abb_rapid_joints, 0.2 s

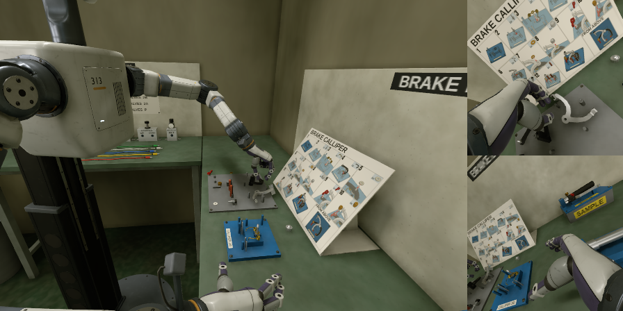R joints -2 40 -4 93 105 -37 6, 538 -264 84, 18 91 -36, 98 -20 0, 96, tips 15 -12 123, 21 106 124, 4 106 125, -13 107 122, -28 104 102. L joints 78 47 -105 103 34 -57 86, 590 197 73, 4 -5 -100, -99 -10 -4, 19, tips 15 -30 124, 23 -64 125, 6 -64 125, -10 -40 65, -22 -39 59. Torso joints 790. Base. Camera 520 -575 474, -6 93 -37, 100 8 2
T_ROB_R: MoveAbsJ [-2.2,40.2,-4.3,93.0,104.9,-36.6,5.5], vmax, fine, tool0;
T_ROB_R: g_MoveTo 96.0;
T_ROB_R: Set_thumb [15.0,-12.0,123.1];
T_ROB_R: Set_index [21.1,105.7,124.2];
T_ROB_R: Set_middle [4.0,106.3,125.3];
T_ROB_R: Set_ring [-12.5,106.7,121.6];
T_ROB_R: Set_little [-28.1,104.4,102.2];
T_ROB_L: MoveAbsJ [78.4,46.8,-104.6,103.4,34.1,-57.0,86.3], vmax, fine, tool0;
T_ROB_L: g_MoveTo 19.1;
T_ROB_L: Set_thumb [15.0,-29.9,124.0];
T_ROB_L: Set_index [23.4,-63.7,125.1];
T_ROB_L: Set_middle [6.1,-64.2,125.0];
T_ROB_L: Set_ring [-10.0,-39.8,65.4];
T_ROB_L: Set_little [-21.5,-39.4,58.6];
Set_torso [790.4];
Set_base [0.0,0.0,0.0];

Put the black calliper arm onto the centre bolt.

T_ROB_R: MoveAbsJ [-2.2,40.3,-4.4,93.1,104.9,-36.6,5.7], vmax, fine, tool0;
T_ROB_R: Set_index [21.1,105.6,124.3];
T_ROB_R: Set_ring [-12.6,106.7,121.6];
T_ROB_L: MoveAbsJ [79.6,52.1,-106.3,101.8,36.5,-49.2,78.6], vmax, fine, tool0;
T_ROB_L: g_MoveTo 20.2;
T_ROB_L: Set_thumb [15.0,-29.1,124.4];
T_ROB_L: Set_index [23.4,-64.3,125.5];
T_ROB_L: Set_middle [6.1,-64.6,125.3];
T_ROB_L: Set_ring [-10.0,-40.8,66.0];
T_ROB_L: Set_little [-20.6,-39.4,59.1];
Set_torso [789.5];
